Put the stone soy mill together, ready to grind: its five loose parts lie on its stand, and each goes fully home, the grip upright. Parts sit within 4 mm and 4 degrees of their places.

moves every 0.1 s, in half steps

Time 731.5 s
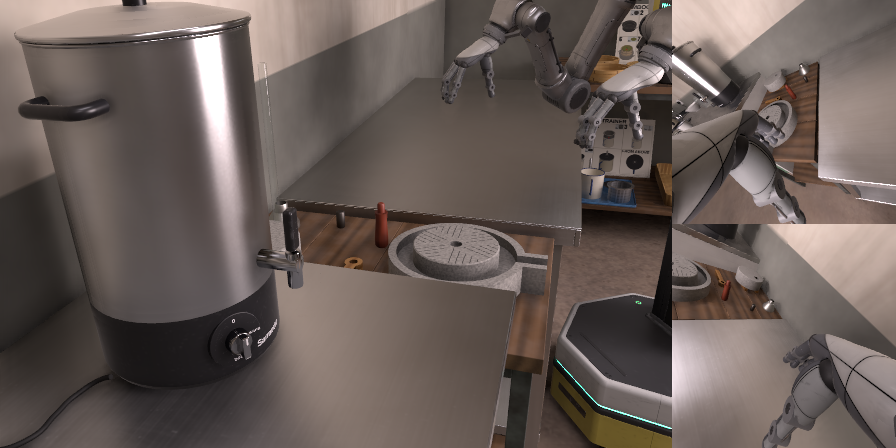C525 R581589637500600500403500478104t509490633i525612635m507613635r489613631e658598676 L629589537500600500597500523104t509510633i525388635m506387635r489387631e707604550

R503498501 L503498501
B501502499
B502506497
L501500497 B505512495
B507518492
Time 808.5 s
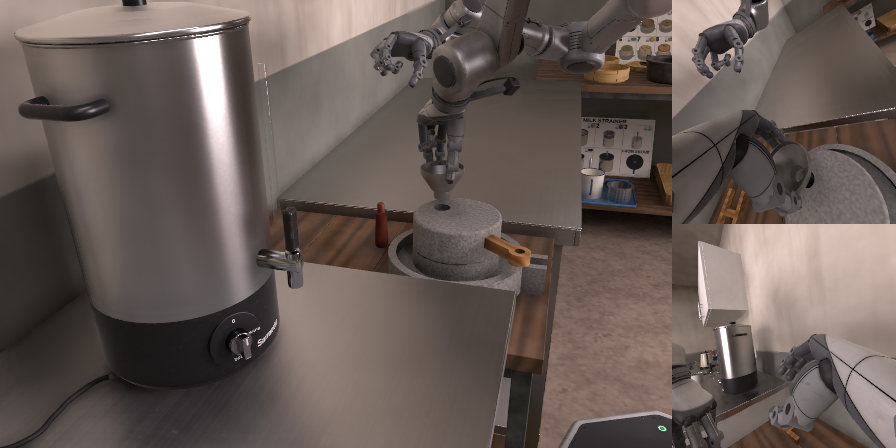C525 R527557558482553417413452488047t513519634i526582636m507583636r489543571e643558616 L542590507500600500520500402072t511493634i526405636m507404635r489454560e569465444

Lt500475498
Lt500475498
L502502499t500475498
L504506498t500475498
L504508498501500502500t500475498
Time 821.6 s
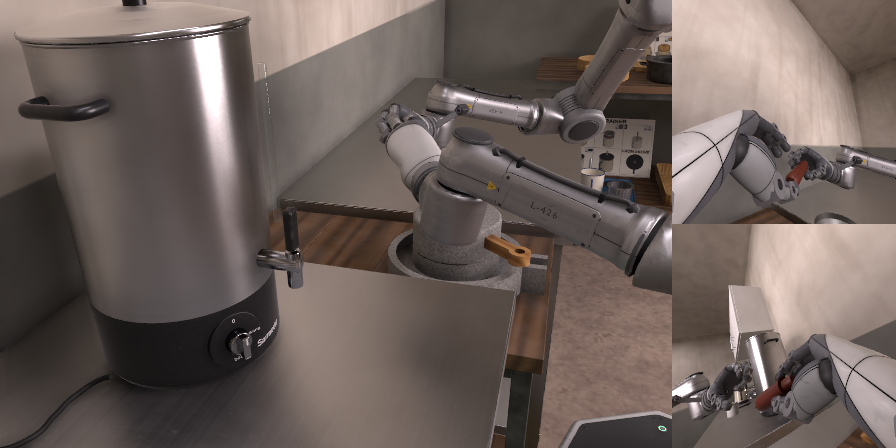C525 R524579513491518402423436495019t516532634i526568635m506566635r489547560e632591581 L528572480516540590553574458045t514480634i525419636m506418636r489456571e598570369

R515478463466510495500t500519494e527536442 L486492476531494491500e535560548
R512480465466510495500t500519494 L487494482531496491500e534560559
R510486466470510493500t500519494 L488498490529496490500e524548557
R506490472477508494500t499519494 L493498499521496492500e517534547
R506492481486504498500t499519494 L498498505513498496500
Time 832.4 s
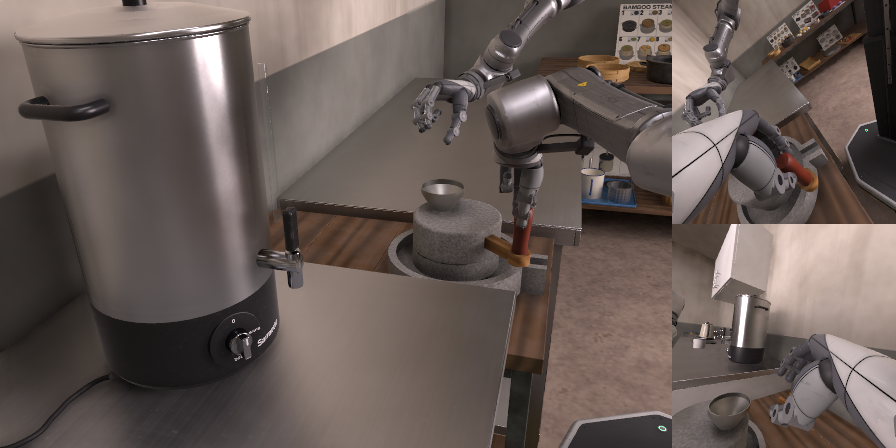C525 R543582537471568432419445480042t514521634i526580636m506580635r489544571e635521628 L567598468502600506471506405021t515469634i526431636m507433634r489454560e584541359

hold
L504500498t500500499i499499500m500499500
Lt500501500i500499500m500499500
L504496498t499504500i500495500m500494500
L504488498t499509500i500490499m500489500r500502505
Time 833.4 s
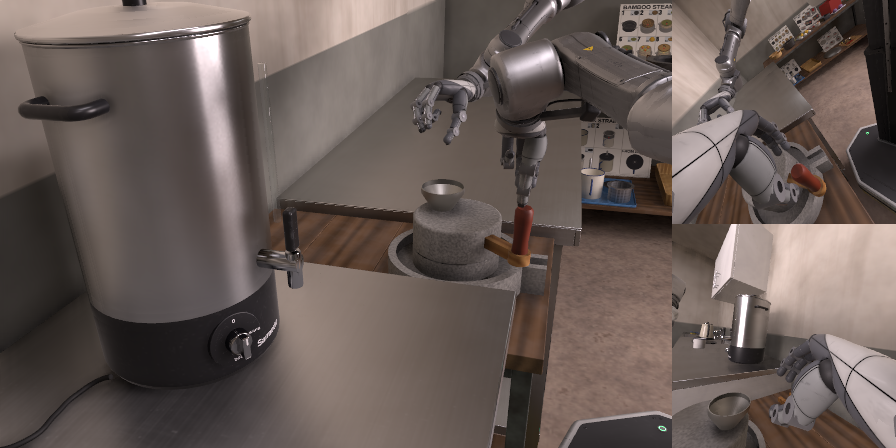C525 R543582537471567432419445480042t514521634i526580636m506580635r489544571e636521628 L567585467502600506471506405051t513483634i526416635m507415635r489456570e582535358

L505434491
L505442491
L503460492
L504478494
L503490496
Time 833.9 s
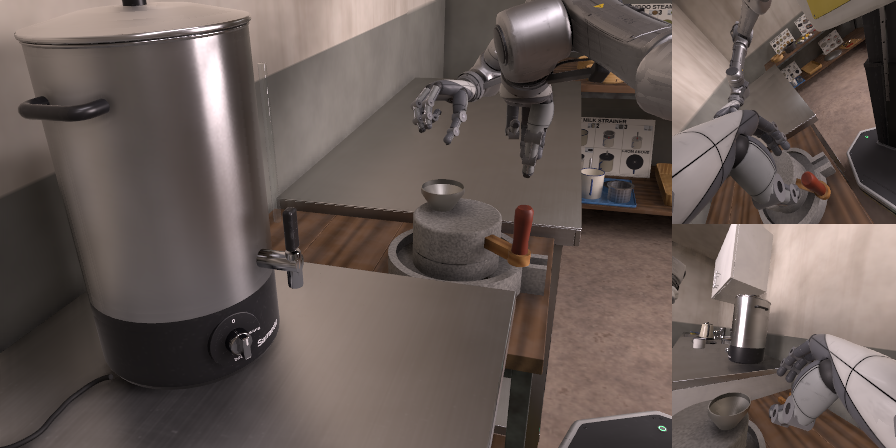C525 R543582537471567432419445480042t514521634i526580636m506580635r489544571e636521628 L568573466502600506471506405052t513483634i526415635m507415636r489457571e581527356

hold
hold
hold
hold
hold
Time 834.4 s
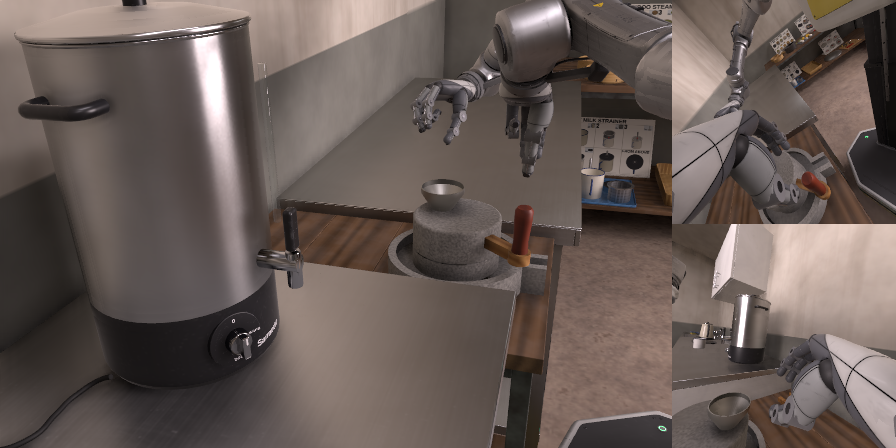C525 R543582537471568432419445480042t514521634i526580636m506580635r489544571e636521628 L568573466503600506471506405052t513483634i526415635m507415636r489457571e581526356

hold
hold
hold
hold
hold
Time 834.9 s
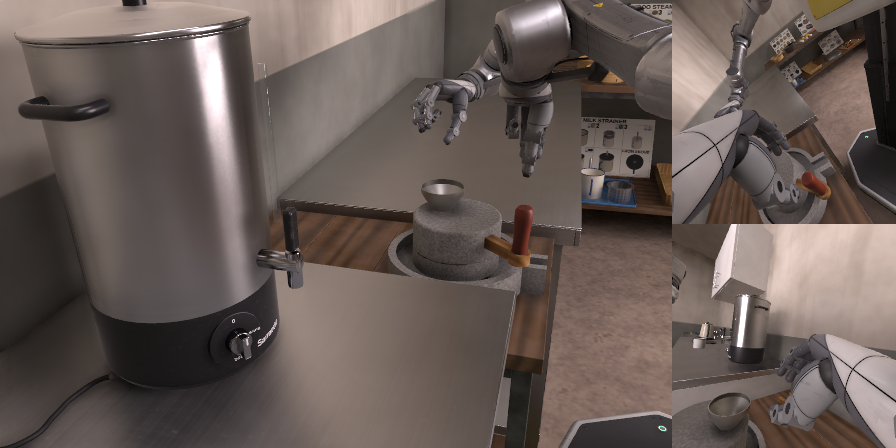C525 R543582537471568432419445480042t514521634i526580636m506580635r489544571e636521628 L568573466503600506471506405052t513483634i526415635m507415636r489457571e581526356

done
